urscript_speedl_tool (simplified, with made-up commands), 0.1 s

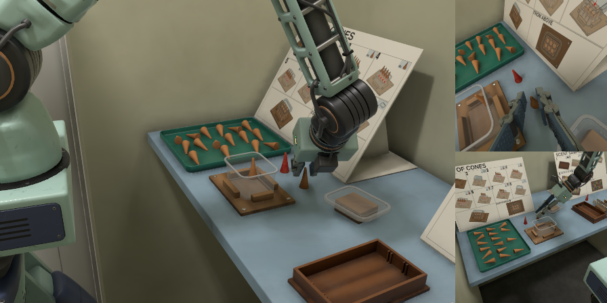R 155 428 850, -5 70 71, 100 1 6, 22. Camera 476, 0 42 91, 100 0 0

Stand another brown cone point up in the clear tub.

speedl(in_tool([0.017, 0.002, -0.011, -0.01, -0.93, 0.01]), a=5)
rq_move(214)
